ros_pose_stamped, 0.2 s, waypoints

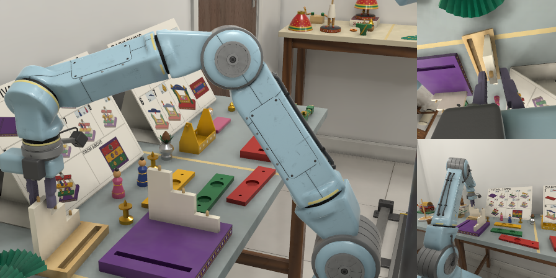R 564 170 127, 0 0 -100, 100 9 0, 23. Camera -41 933 617, 34 -86 -37, -93 -37 0
pose: {position: {x: 0.5638, y: 0.1704, z: 0.1269}, orientation: {x: -0.675, y: -0.738, z: -0.001, w: 0.002}}
gripper: {position: 0.0225}

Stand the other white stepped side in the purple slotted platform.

pose: {position: {x: 0.5663, y: 0.1712, z: 0.1042}, orientation: {x: -0.675, y: -0.738, z: -0.002, w: 0.002}}
